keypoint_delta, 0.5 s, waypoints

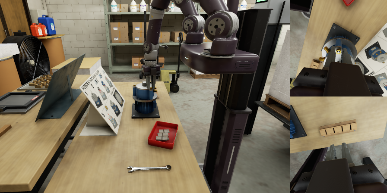R 66 304 1301, -1 100 0, -3 0 100, 20. L 31 344 938, 1 100 -1, -94 0 -33, 20. Base. Camera 534, 0 40 92, 100 1 0

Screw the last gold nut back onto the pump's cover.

R500500499 L501500500518500506480501493 B500500500
